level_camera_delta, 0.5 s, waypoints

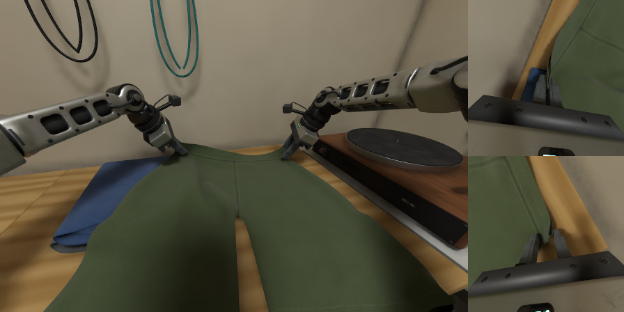R 178 279 542, -41 88 25, 9 -23 97, 30. L -163 246 494, 39 81 43, 41 27 -87, 4. Base. Head -14 29. Camera 1091, 0 48 88, 100 0 0

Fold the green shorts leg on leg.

R504467509499499500517 L500500500499500499501 B499500500
